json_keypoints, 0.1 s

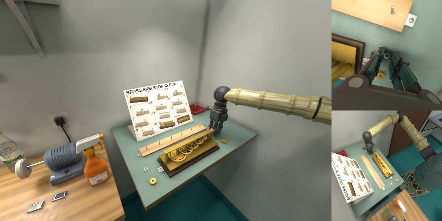R 670 -475 885, 0 0 -100, 29 -96 0, 24. Base. Camera 139 -25 1349, 86 -24 -46, -27 -96 0
{"arm": {"points": [669.9, -475.3, 1005.4, 663.5, -454.1, 885.5, 676.2, -496.1, 885.4]}, "base": [0.0, 0.0, 0.000]}

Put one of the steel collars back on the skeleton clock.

{"arm": {"points": [670.2, -475.0, 990.9, 663.9, -453.9, 870.9, 676.6, -495.9, 870.9]}, "base": [-0.1, 0.0, 0.000]}
